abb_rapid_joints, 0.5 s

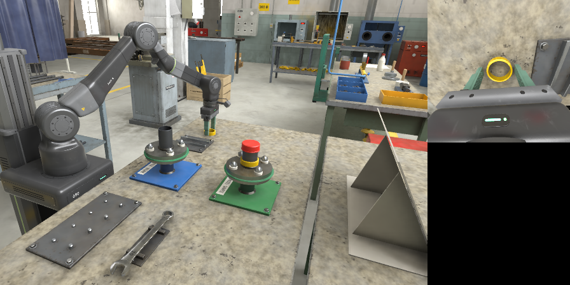R joints -64 58 59 0 63 63, 400 546 18, 0 0 -100, 2 -100 0, 70. Torso joints 462. Base. Camera 910 -653 523, -35 85 -40, 92 39 3
MoveAbsJ [-63.8,58.2,58.7,0.0,62.8,62.5], vmax, fine, tool0;
g_MoveTo 70.0;
Set_torso [461.5];
Set_base [0.0,0.0,0.0];

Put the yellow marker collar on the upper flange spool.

MoveAbsJ [-63.8,58.3,58.8,0.0,62.8,62.6], vmax, fine, tool0;
g_MoveTo 52.0;
Set_base [-0.1,0.1,0.0];
